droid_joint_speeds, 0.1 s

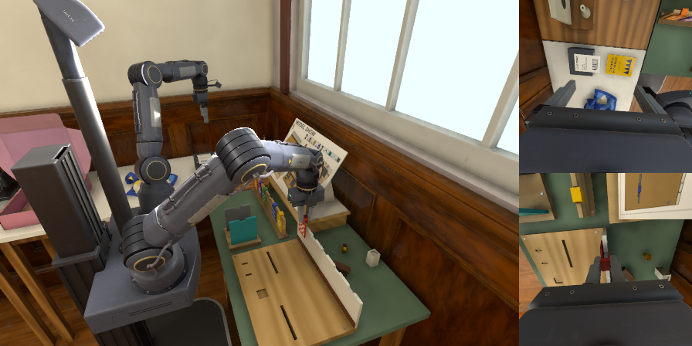R joints -2 45 18 81 -35 66 -56, 539 -114 133, 0 0 -100, 100 0 0, 16. L joints 19 7 -28 72 -10 87 -47, 312 559 322, 0 0 -100, 0 -100 0, 110. Torso joints 521. Base. Camera 190 -758 719, 25 83 -49, 95 -31 -3

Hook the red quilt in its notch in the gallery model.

[0.01, 0.10, -0.03, 0.01, -0.04, -0.11, 0.02, 0.89, 0.00, 0.00, 0.00, 0.00, 0.00, 0.00, 0.00, 0.00, 0.000, 0.000, 0.000, 0.00]
